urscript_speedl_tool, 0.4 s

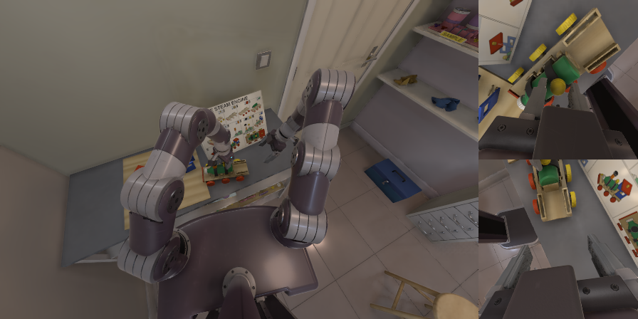R 125 668 448, -48 87 -8, -17 0 99, 94. L -75 719 412, -1 100 -1, 74 0 -68, 38. Base. Camera 837, 0 85 52, 100 0 0

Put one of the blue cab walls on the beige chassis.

speedl(in_tool([0.000, 0.000, 0.000, 0.00, 0.00, 0.00]), a=5) # right
rq_move(0) # right
speedl(in_tool([-0.025, -0.037, -0.152, 0.00, 0.00, 0.08]), a=5) # left
rq_move(182) # left
set_base([0.000, 0.000, 0.000])
